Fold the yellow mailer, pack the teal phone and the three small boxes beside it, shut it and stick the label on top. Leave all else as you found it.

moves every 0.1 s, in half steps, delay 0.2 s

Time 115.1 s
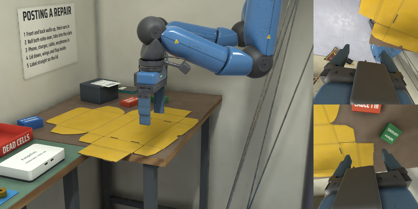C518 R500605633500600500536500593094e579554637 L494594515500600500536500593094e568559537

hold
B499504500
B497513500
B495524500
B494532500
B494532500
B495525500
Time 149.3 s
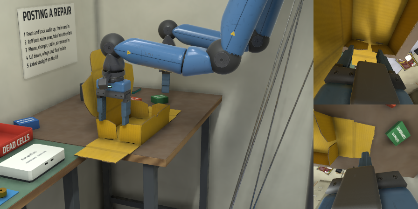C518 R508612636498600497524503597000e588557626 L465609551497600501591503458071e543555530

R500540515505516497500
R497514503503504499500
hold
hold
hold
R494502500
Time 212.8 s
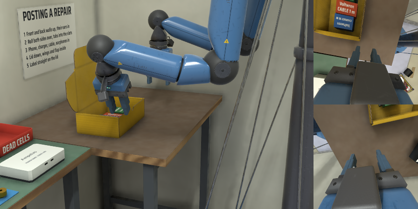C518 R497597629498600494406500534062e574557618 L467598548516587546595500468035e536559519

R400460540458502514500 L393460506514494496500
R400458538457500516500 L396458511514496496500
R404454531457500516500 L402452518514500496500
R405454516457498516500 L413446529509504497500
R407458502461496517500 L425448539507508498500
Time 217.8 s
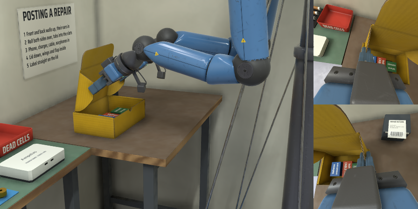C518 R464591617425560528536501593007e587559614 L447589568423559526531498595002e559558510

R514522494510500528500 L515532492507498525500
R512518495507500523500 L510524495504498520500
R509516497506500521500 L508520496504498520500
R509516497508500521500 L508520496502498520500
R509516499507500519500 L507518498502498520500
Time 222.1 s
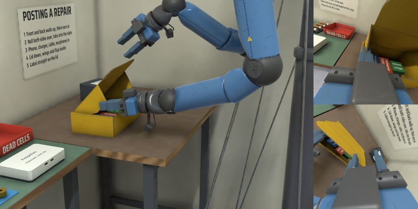C518 R467562597432569524451432555049e574557608 L453601566406515530530496595002e564556503

R469528478521462465500
R500532481513476477500
R528534486
R533534487499500497500
R528534492497500497500
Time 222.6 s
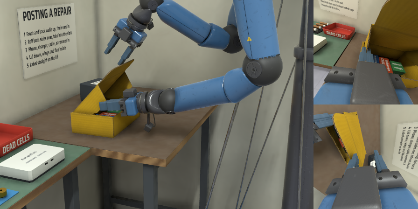C518 R464569592445581521424441528048e565554605 L453601566406514530530496595002e564556503

R518540495497500495500
R509546497497500491500
R503546499495500490500
R497542501497500491500 L496498499498500499515
R499528502
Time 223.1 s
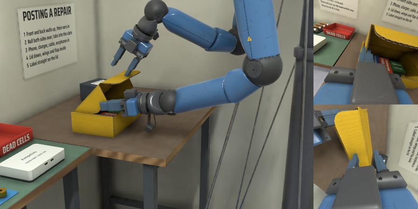C518 R467579591449584518421446529047e568555606 L453601566406513530530496595002e564556503

hold
hold
L500500500
hold
hold
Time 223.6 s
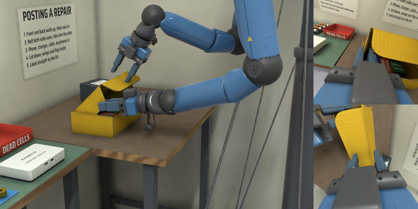C518 R467583591452586518419448529048e568555606 L453600566406514530530497595017e564556503

R497502501500502500500
hold
hold
L530496491
L559492479498500499500
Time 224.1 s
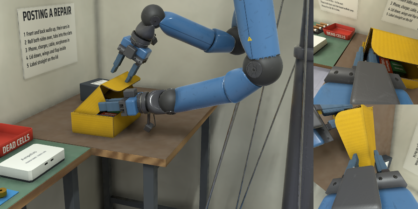C518 R467583591452586518419449530049e567555606 L453601566406514530530497595017e564556503

L556490476488500498500
L534490477476500495497
L516490476470500495500
L504490474468500496500
L495488475468500496500
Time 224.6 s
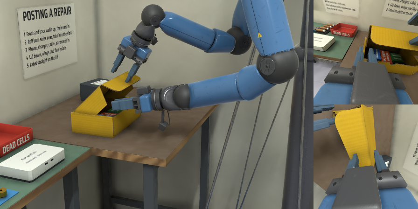C518 R467583591452586518419449529049e567555606 L465598560406521527530511595017e571552493

L486486477468500496496
L477484480467502498500
L469480484466500500500
L461472490466500502500
L453466496466500502500
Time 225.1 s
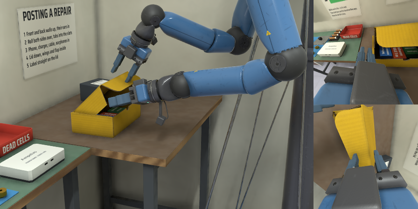C518 R467583591452586518419449530049e567555606 L460594554407531519531538587010e575551495

L439460500468498502500
L428454503468496501490
L415448509471494497500
L405450516475494494500
L399460527485496489500
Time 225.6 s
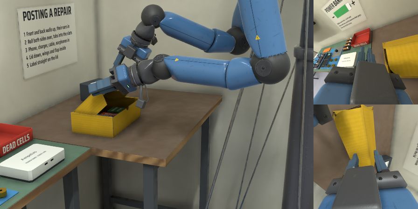C518 R467583591452586518419449530049e567555606 L443582554406534507529562573006e564557506

L403478541493500481500
L425514560494510471500
L453548575491520462500
L478562577487530456500
R497502501499500502500 L494560572484536457500
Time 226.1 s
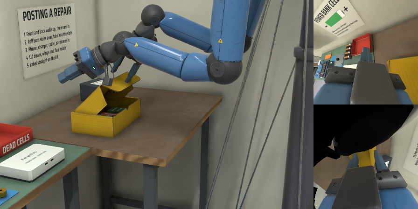C518 R467583591452586518419449530049e567555606 L420583570419558510551560562000e538559523

L505556564483540459500
L511550558483542459500
L512544554485544462500
L515544551487546462500
L517542547490548463500
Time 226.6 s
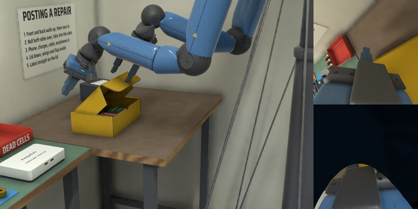C518 R467583591452586517419449529049e567555606 L422598587454586524588540525000e520555533

L517540545492548464500
L520540542495546463500
L520538536499544462500
L516532528500540466500
L514528521501534469500
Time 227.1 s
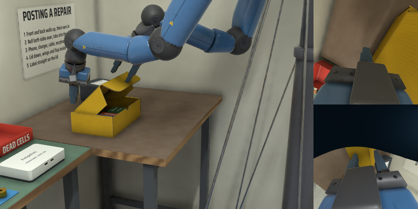C518 R467583591452586517419449529049e567555606 L427608598495595530598510485000e500544543

L517522512503526471500
L522514505503522476500
R497500501 L528514498503516482500
L530520493
L526520489
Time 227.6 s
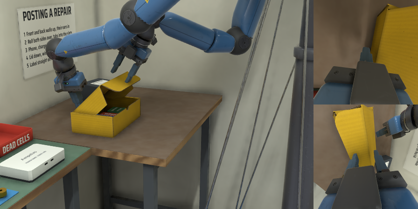C518 R467583591452586517419449529049e567555606 L432613601525592530591488461000e483528550

hold
hold
hold
hold
R492516504499502497500
R487530507497502495500 L500500500
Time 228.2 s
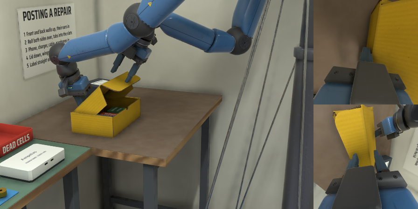C518 R467583591452586517419449529049e567555606 L435616600526592530591487461000e486532549

R485538508497502495500
R485540508499502497500
R487540507
R490538505500500500500
R495534503
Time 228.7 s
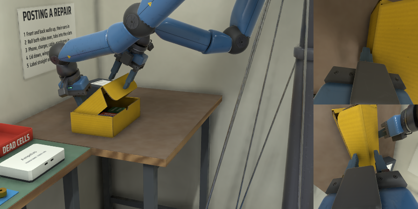C518 R465591592456588516417453531049e565554606 L435616600526592530591487461000e486532549

R499532502
R504530499
R507526498
R507526498
R509526497499500497505
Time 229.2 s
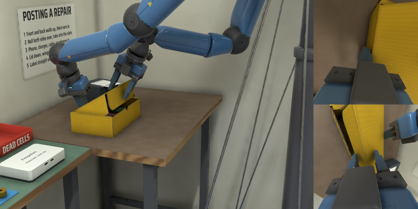C518 R465599592456588516417453531050e567555606 L435616600525592530591487461000e486532549

R516520495495500484500
R523514493489502469500
R519512493485502462500
R514516494485500460500
R509516497485500460500
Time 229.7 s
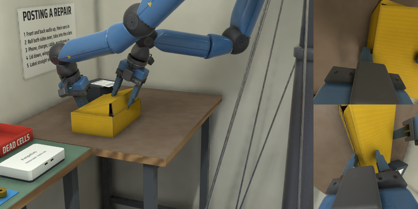C518 R469604590470595511411468533055e562553606 L435616600526592530591487461000e486532549

R507516498485500462500
R504518499488500465500
R502518501490500472500
R502512501493500483500
hold
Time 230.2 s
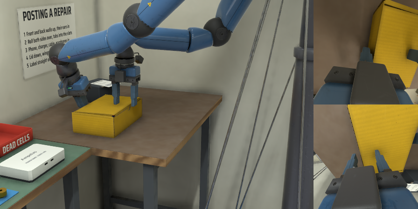C518 R471608589505600498406505535055e545545606 L435616600526592530591487461000e486532549

hold
hold
R501482511499500510497
R499460525496500526489
R491460554495498542500
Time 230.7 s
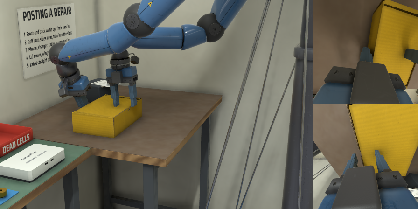C518 R471608589508600496407509535055e546546606 L435616600526592530591487461000e486532549

R489474582495498555481
R487490603498500560500
R483500614500500559500
R478508617504500556500
R478514617506502554500
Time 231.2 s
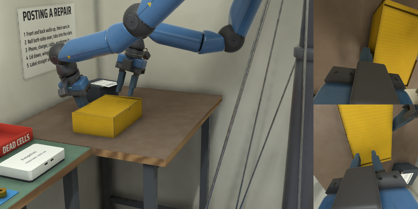C518 R468601613460591492413464534035e571557615 L435616600526592530591487461000e486532549

R480516617507506552500
R480518617510508549500
R480518617512512548500
R482516610513516544500
R492508571508514528500
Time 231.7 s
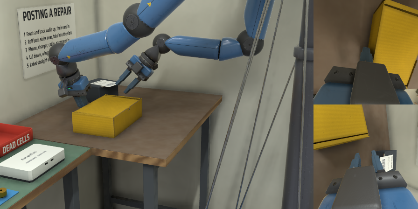C518 R462606641425567499437430534035e582559619 L435616600526592530591487461000e486532549

R498500527
hold
hold
R500500500502500501500
R500500500
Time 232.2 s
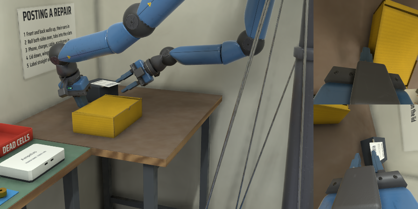C518 R461608653416553507452419534035e583559620 L435616600526592530591487461000e486532549

R491498508
R474496521
R464494528500500500489
R464496528
R473494521500500500465
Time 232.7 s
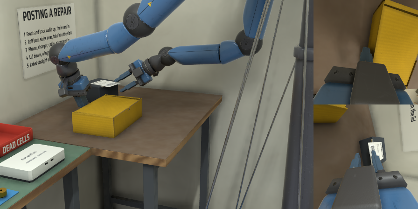C518 R457607656416553507452419534035e577558622 L435616600526592530591487461000e486532549

R486484510
R497480503
R494490505
hold
hold
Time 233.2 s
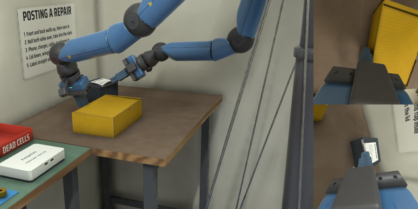C518 R453604660415553507452419534000e574557624 L436616599525592530591487461000e486532549

hold
R511474493
R521444479
R531434455500498500500
R527438435500494500500
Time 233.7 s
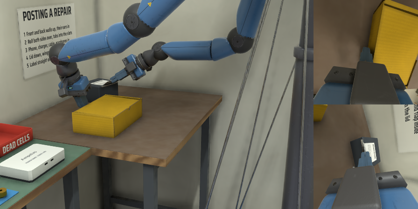C518 R454598658416553507452419534000e577558622 L435616600526592530591487461000e486532549

R519458414500492500500 L503498499
R508478400500490500500
R503492396500490500500
R501496396500488500500
R499500395500488500500
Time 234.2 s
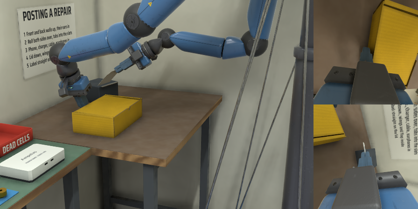C518 R459588637416553502450419530000e587559616 L435616600526592530591487461000e486532549

R500502393500488500500
R500502393497488501500
R500502393497488501500
R499504395500486500500
R499504403500488500500
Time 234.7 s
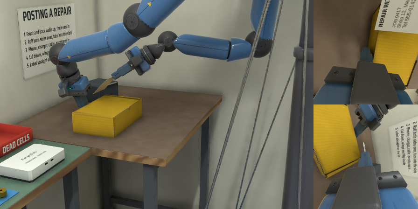C518 R459589608416553493447419525000e588559615 L435616600526592530591487461000e486532549

R500502439
hold
R500500500498498499500
hold
hold
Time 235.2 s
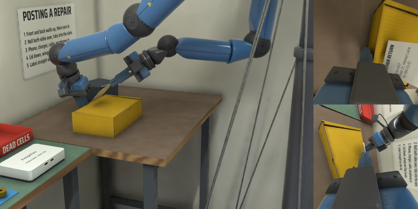C518 R459590591416553488445419522000e586559613 L435616600526592530591487461000e486532549

R509520497500502500500 L502472507
R517540493500504500500 L505444512
R521546492500504500500 L513436504
R521544492500504500500 L525440493
R516536495 L552460481
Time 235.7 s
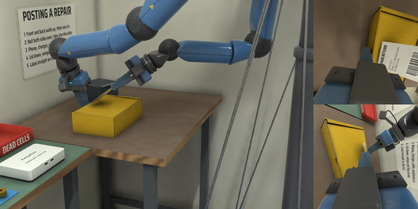C518 R461595590416553489445419523000e589559614 L436608601525592530591487461000e491537547

R509524497 L574484471
R505520497 L560512475
R505518497 L531528487501502498500
R503512499 L512534495501504498500
L502530501500504500500
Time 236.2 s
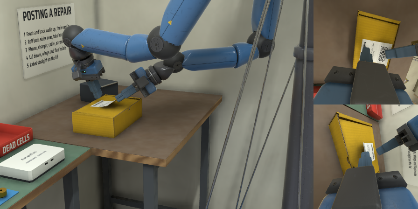C518 R464604589416553490446419524000e590560614 L449603596525592530591488461000e505548541

L502518501
R500500500500500500500
hold
hold
R500500500500500500512
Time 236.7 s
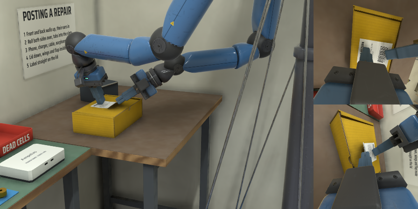C518 R464604589416553490446419523000e590559614 L450607596526592530591488459000e505547541

hold
hold
hold
hold
hold
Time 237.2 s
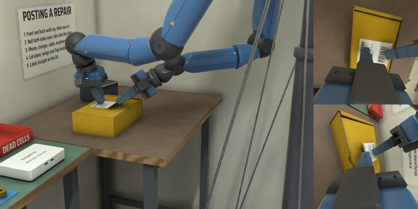C518 R464604589416553490446419523013e590560614 L450607596526592530591488459000e505547541

R508496502
R522486503
R532478504
R532472506
R518476508498500499488
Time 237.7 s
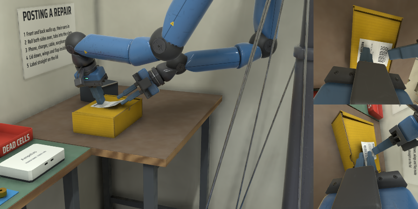C518 R468602589416553490446419523013e595560615 L450607596526592530591488459000e505547541

R493484508
R465492504
R440500490
R436510490
R449518503
